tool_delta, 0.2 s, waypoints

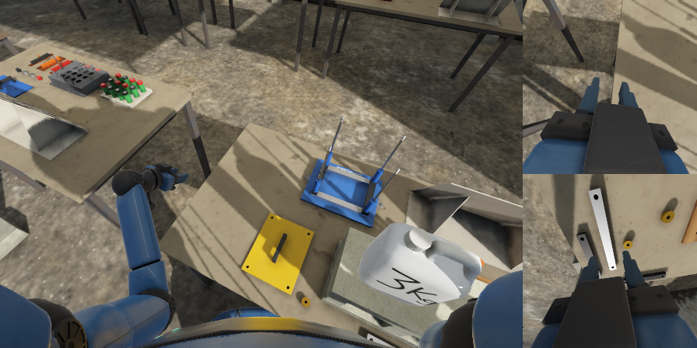R 667 710 -104, 10 99 -2, 44 -3 90, 46. L -291 682 487, 28 71 64, 89 7 -46, 38. Base. Head 0 54. Camera 830, 0 81 58, 100 0 0

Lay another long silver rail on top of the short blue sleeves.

R519497519502507499500 L500500500 B500500500
